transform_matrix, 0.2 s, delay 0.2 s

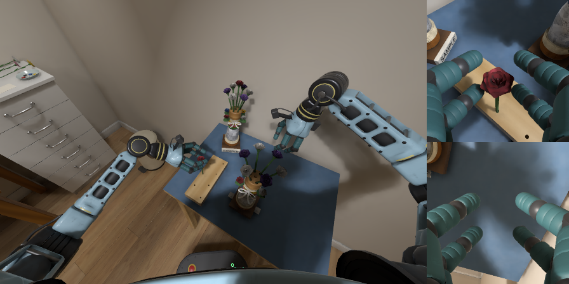R 453 -270 221, 4 16 -99, 96 -28 0, 31, tips 18 -23 131, 19 24 131, -19 23 131, -19 -24 131. L 456 15 147, 5 -88 -48, -100 -7 3, 27, tips 19 22 132, 19 -22 131, -19 -22 131, -19 22 131. Base. Camera 130 -6 649, 63 -5 -78, -7 -100 0
right matrix: 0.275 0.961 0.044 0.453 0.948 -0.278 0.155 -0.270 0.161 -0.001 -0.987 0.221; gripper: 0.031; thumb: 0.018 -0.023 0.131; index: 0.019 0.024 0.131; middle: -0.019 0.023 0.131; ring: -0.019 -0.024 0.131
left matrix: 0.057 -0.997 0.048 0.456 -0.478 -0.069 -0.875 0.015 0.876 0.027 -0.481 0.147; gripper: 0.027; thumb: 0.019 0.022 0.132; index: 0.019 -0.022 0.131; middle: -0.019 -0.022 0.131; ring: -0.019 0.022 0.131
base: 0.000 0.000 0.000

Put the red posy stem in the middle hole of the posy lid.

right matrix: 0.275 0.961 0.044 0.452 0.948 -0.278 0.155 -0.270 0.161 -0.001 -0.987 0.221; index: 0.019 0.023 0.131; ring: -0.019 -0.023 0.131
left matrix: 0.056 -0.997 0.051 0.456 -0.481 -0.072 -0.874 0.010 0.875 0.025 -0.483 0.144; index: 0.019 -0.021 0.132; middle: -0.019 -0.020 0.132; ring: -0.019 0.019 0.132
